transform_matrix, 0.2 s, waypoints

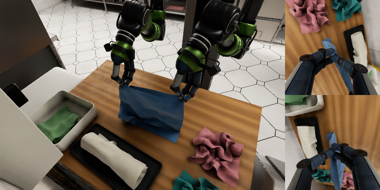R 609 -117 187, 24 0 -97, -97 7 -24, 0, tips 0 -5 141, 12 6 144, -12 6 144. L 603 107 210, 31 0 -95, 84 -47 27, 0, tips 0 4 141, 12 -4 144, -12 -3 144. Base. Camera 961 200 600, -57 -39 -72, -49 87 -7
right matrix: -0.068 -0.968 0.240 0.609 -0.998 0.070 0.002 -0.117 -0.019 -0.239 -0.971 0.187; gripper: 0.000; thumb: 0.000 -0.005 0.141; index: 0.012 0.006 0.144; middle: -0.012 0.006 0.144
left matrix: 0.448 0.839 0.309 0.603 0.882 -0.472 0.002 0.107 0.148 0.271 -0.951 0.210; gripper: 0.000; thumb: 0.000 0.004 0.141; index: 0.012 -0.004 0.144; middle: -0.012 -0.003 0.144
base: 0.000 0.000 0.000

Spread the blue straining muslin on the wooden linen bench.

right matrix: -0.060 -0.978 0.199 0.584 -0.998 0.061 0.001 -0.117 -0.014 -0.199 -0.980 0.161; thumb: 0.000 0.011 0.132; index: 0.012 -0.008 0.137; middle: -0.012 -0.009 0.137
left matrix: 0.446 0.850 0.281 0.575 0.885 -0.465 0.001 0.108 0.132 0.249 -0.960 0.180; thumb: 0.000 -0.013 0.131; index: 0.012 0.011 0.137; middle: -0.012 0.011 0.137
